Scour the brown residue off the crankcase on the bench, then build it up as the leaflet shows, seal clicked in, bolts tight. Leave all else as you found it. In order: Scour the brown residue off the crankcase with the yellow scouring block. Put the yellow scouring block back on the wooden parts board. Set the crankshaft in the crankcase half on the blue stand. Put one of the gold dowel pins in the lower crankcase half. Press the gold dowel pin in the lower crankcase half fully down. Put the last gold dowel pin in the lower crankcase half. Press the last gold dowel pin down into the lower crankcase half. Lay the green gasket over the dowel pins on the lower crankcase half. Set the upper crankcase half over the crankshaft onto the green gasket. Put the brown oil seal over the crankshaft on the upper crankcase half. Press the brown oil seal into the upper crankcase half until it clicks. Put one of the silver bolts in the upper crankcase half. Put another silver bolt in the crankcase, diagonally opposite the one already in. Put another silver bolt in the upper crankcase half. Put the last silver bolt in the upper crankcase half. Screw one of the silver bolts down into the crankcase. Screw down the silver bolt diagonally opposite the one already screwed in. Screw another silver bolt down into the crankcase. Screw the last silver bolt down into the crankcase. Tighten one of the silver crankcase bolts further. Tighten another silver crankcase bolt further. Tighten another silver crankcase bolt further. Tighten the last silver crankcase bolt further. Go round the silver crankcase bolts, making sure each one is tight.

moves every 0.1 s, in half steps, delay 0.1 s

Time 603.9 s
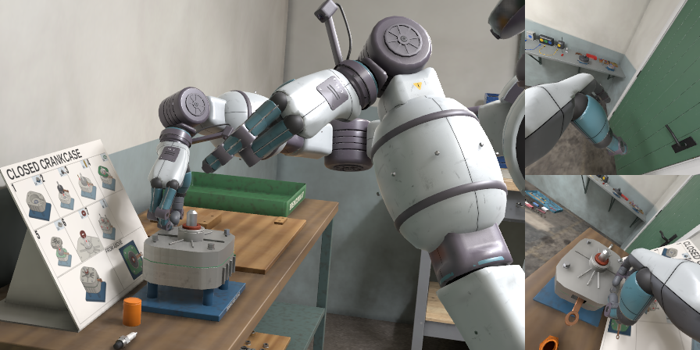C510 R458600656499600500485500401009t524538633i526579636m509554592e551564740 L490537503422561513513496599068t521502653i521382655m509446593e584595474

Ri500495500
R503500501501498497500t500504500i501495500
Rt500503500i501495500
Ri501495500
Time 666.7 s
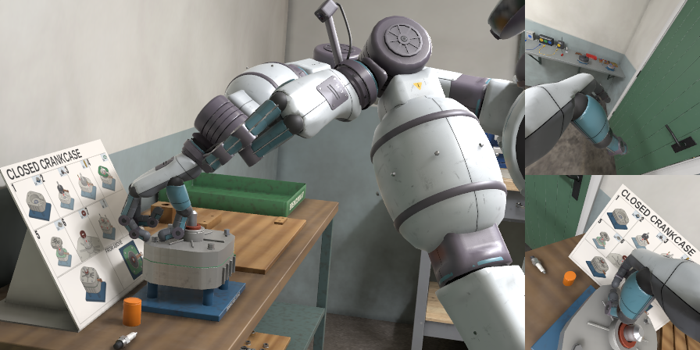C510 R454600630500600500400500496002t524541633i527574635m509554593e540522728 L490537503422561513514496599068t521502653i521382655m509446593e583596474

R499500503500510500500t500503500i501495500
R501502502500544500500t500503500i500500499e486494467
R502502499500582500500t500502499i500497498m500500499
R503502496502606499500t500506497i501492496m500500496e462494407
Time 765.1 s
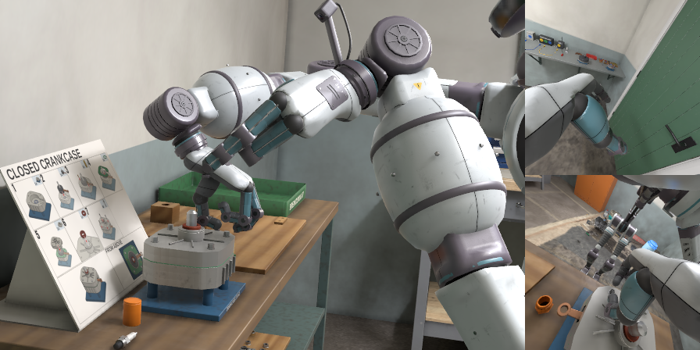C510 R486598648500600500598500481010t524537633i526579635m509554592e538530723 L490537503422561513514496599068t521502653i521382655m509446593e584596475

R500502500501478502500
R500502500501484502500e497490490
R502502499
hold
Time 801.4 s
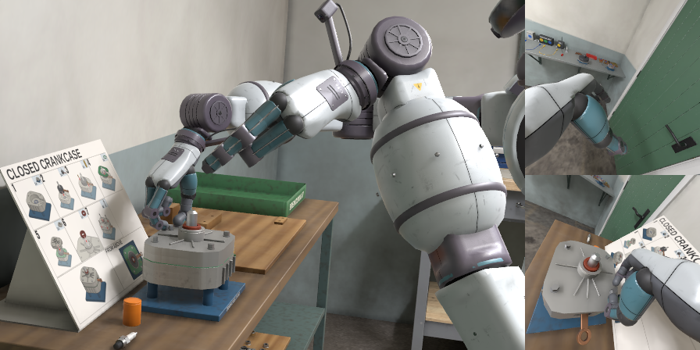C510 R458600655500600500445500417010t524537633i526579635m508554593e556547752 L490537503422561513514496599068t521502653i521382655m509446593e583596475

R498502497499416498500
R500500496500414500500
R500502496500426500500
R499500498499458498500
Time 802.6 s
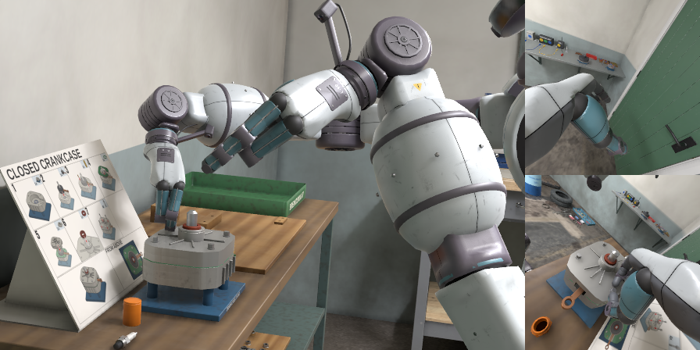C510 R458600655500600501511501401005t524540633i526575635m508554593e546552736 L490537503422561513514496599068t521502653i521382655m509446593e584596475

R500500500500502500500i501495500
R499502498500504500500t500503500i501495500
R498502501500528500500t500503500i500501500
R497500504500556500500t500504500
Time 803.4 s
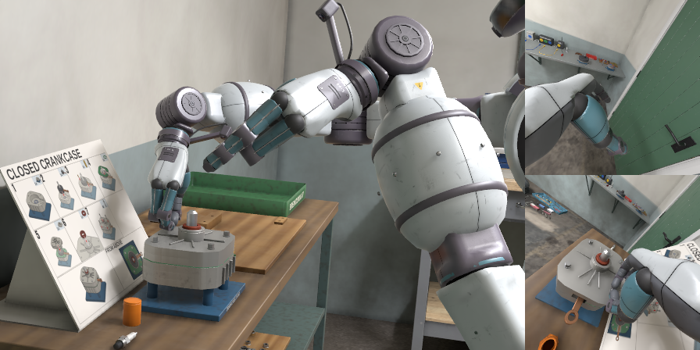C510 R458600655500600501480501402000t524545632i527571635m508554591e551550744 L490537503421561513514496599068t521502653i521382655m509446593e584596475

Ri501491496m500500496
R499502503500512500500t500506498
R500502504500542500500i502491496m500500497
R500502504500558500500t501507497i502491495m500500497
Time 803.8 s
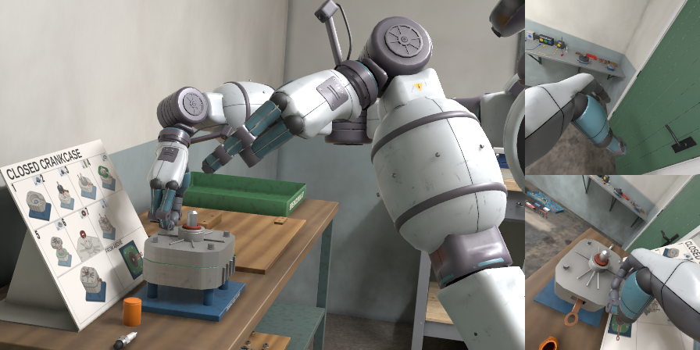C510 R458600655500600501474501403000t524545632i527570635m509554586e551550744 L490537503422561513514496599068t521502653i521382655m509446593e584596475

R500502504498540501500
Rt502508496i501490494
Ri502489494m500501499
Rt502509496m500501499
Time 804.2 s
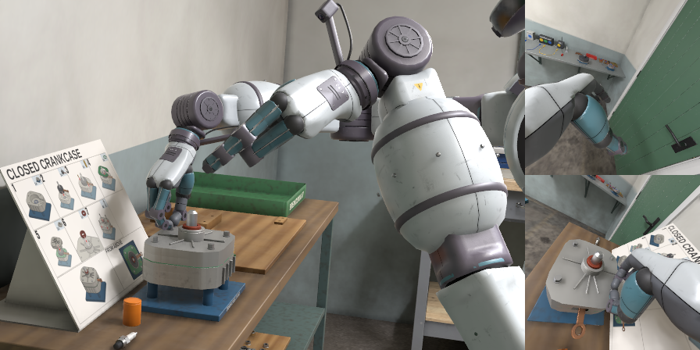C510 R458600655500600500452501412000t524545632i527570635m509554584e555548749 L490537503422561513514496599068t521502653i521382655m509446593e584596475

R501504502500502500500i502488494m500500498
R501504502500524500500e507482512
R502504503502550499500t502510495i501487493
R502504503501552502500
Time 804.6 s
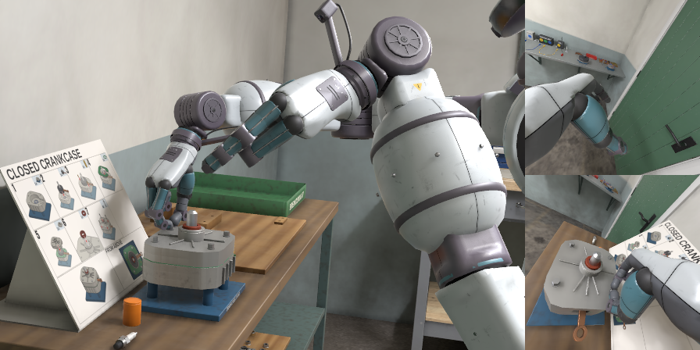C510 R458600655500600500443501418000t524545632i527570635m509555582e555547750 L490537503422561513514496599068t521502653i521382655m509446593e584596475

R501504502501530502500t502512494i503486492m500501499
R501504502
hold
Rt502513494i502485491m500500498
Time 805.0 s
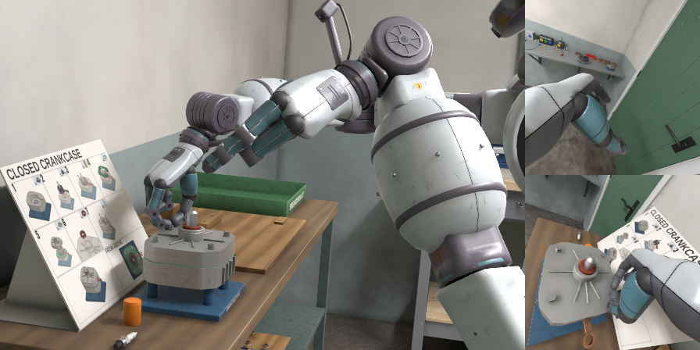C510 R457600656500600501428501430000t524545632i529569635m509555581e557543753 L490537503422561513514496599068t521502653i521382655m509446593e584596475

R503504501500506500500t502514493
R503504501500530500500e505532502
R502504503500556500500e506554499
R500504504500550500500
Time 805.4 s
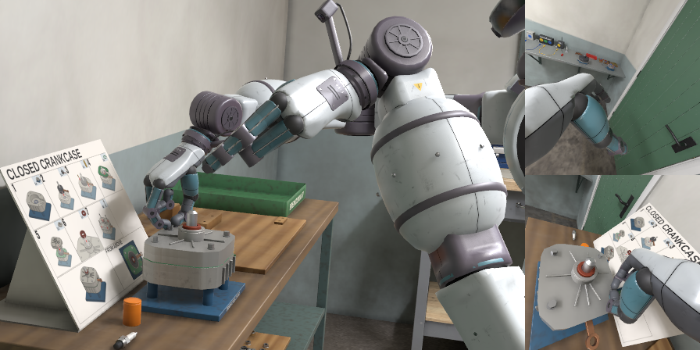C510 R458600656500600501423501436000t524545633i527569636m509555579e557545753 L490537503422561513514496599068t521502653i521382655m509446593e584596475

hold
hold
hold
R501504502500534500500
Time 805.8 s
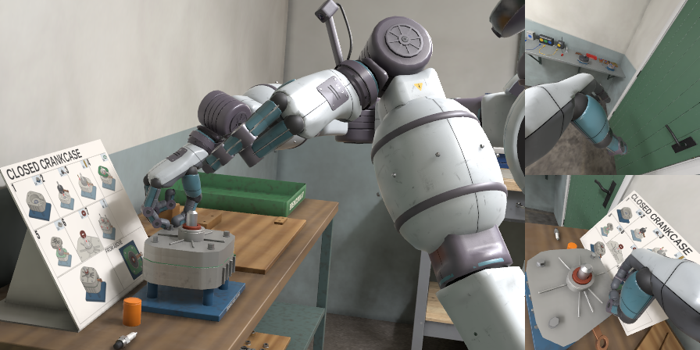C510 R458600656500600501411500454000t524545633i527569636m509555579e558550753 L490537503422561513514496599068t521502653i521382655m509446593e584596475

R501504502500560500500
R501504502500550500500
R501504502500522500500
hold
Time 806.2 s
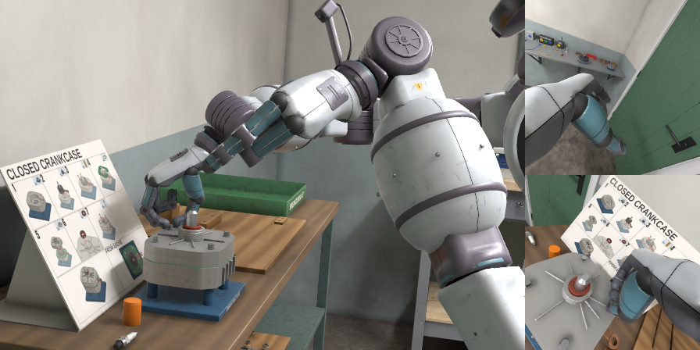C510 R458600656500600500402500481000t524545633i527569636m509555579e556550751 L490537503422561513514496599068t521502653i521382655m509446593e584596475

hold
hold
R501504502502532499500
R503504501502560499500
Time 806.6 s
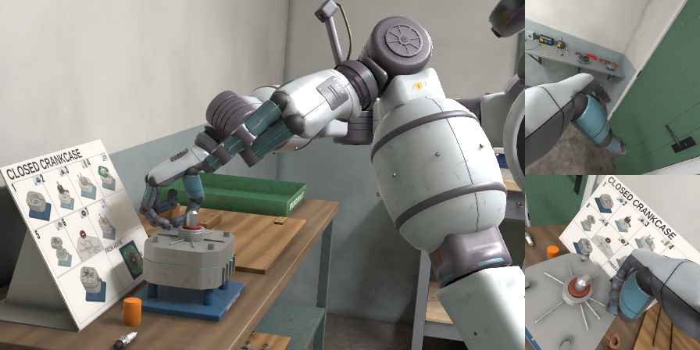C510 R458600656500600500401500483000t524545633i527569636m509555579e556551751 L490537503422561513514496599068t521502653i521382655m509446593e584596475

R502504499503552501500
R500504500
hold
R500504500500500500500
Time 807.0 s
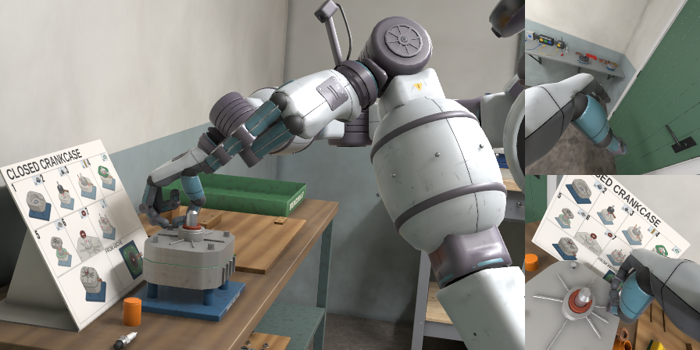C510 R458600656500600501401500512000t524545633i527569636m509555579e553551746 L490537503422561513514496599068t521502653i521382655m509446593e583596475

R500504500
hold
R500504500500518500500e491496489
R503504501499548498500
R503504501502556499500
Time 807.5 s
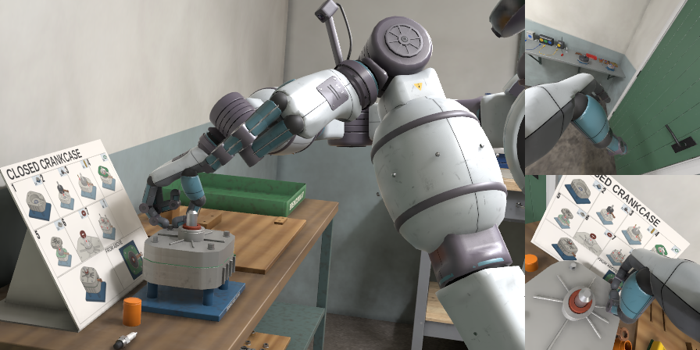C510 R458600656500600500401499516000t524545633i527569636m509555579e552551746 L490537503422561513514496599068t521502653i521382655m509446593e584596475

R502504499502534499500
hold
hold
R501500502500500500500i503484490
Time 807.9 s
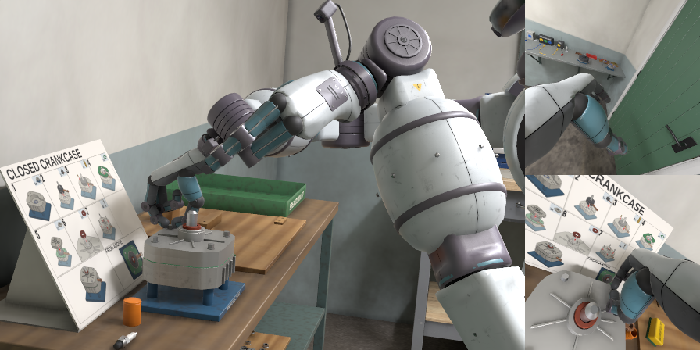C510 R459600656500600500408500540000t524545633i527569636m509555579e549552741 L490537503422561513514496599068t521502653i521382655m509446593e584596475

hold
hold
hold
Rt502512494i501486491
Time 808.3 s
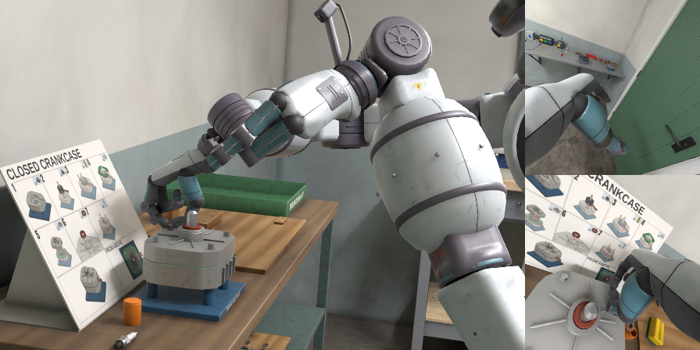C510 R459599656500600500408500540000t524545633i529569636m509555579e549552741 L490537503422561513514496599068t521502653i521382655m509446593e584596475

Rt501505498i500494497
Rt500499500i499500500
Ri500501500
Ri500501500
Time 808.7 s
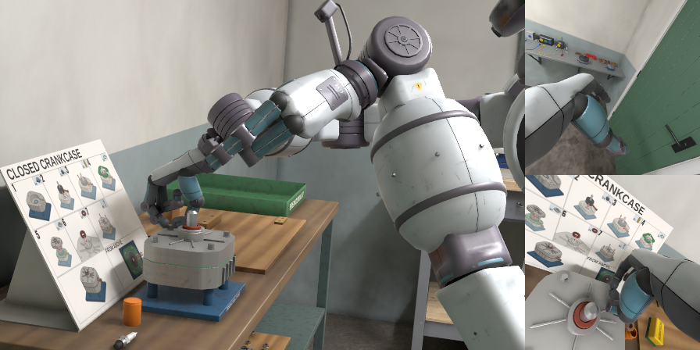C510 R459599656500600500408500540000t524544633i529570636m509555579e549552741 L490537503422561513514496599068t521502653i521382655m509446593e584596475

Rt500498500i500501500
Rt500497500i500503500
Rt500494500i500508499m500499503
Rt500493500i498511499m500499507
Rt500496501i498507500m500498509
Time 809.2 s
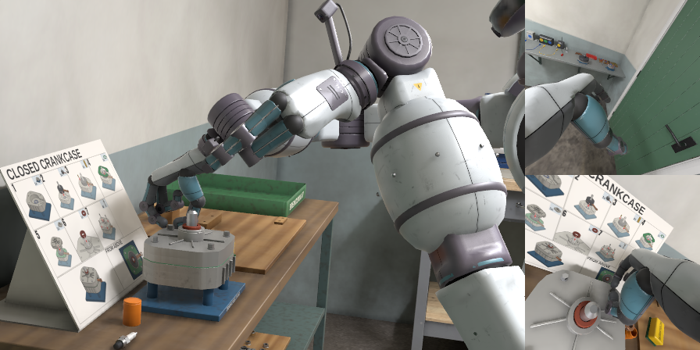C510 R459600656500600500408500540005t524540633i529575635m509555581e549552741 L490537503422561513514496599068t521502653i521382655m509446593e584596475

Ri498502500m500500509
Rm500500507
Ri499499500m500501504
hold
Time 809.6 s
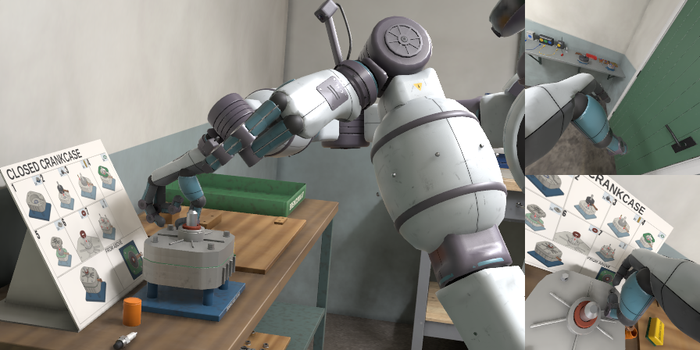C510 R459600656500600500408500540009t524537633i527580635m509554591e549552741 L490537503422561513514496599068t521502653i521382655m509446593e584596475

hold
R497502499502468499500m500500501
R497504499502434499500
R497502502500416500500e539492554
R498500501497414499500
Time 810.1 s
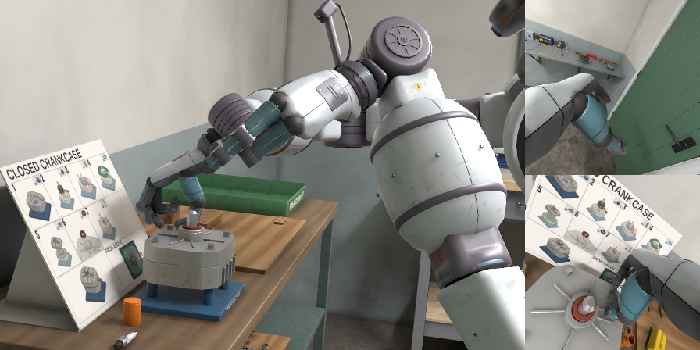C510 R458600656500600502402500520009t524537634i526579635m509554593e551552744 L490537503422561513514496599068t521502653i521382655m509446593e584596475

R497498499497414499500
R499502498497414499500
R497500499497416499500e515488519
R497498499497420499500
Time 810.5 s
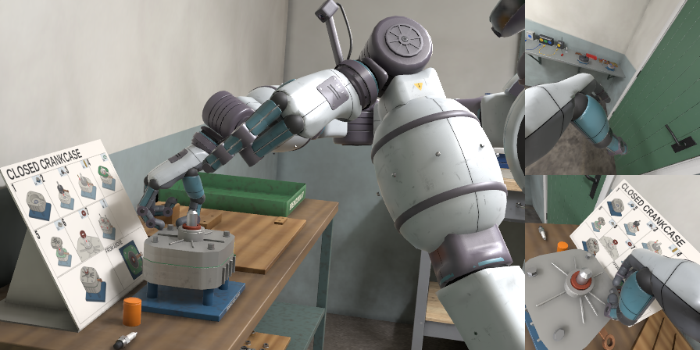C510 R458600656500600502408501461009t524537634i526579635m509554593e557551752 L490537503422561513514496599068t521502653i521382655m509446593e584596475

R497498499497422499500
R498502497496422497500
R498500497496420497500e473520464
R498500497499418498500
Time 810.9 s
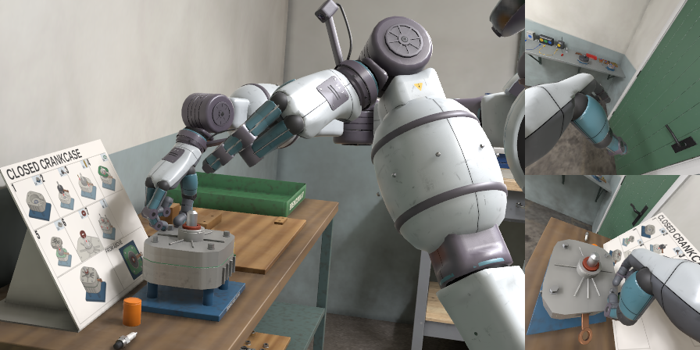C510 R458600656500600502442501419009t524537634i526579635m509554593e556552750 L490537503422561513514496599068t521502653i521382655m509446593e584596475

R500502496499414498500
R502500495499414498500
R500498496499434498500e460498440
R501498497
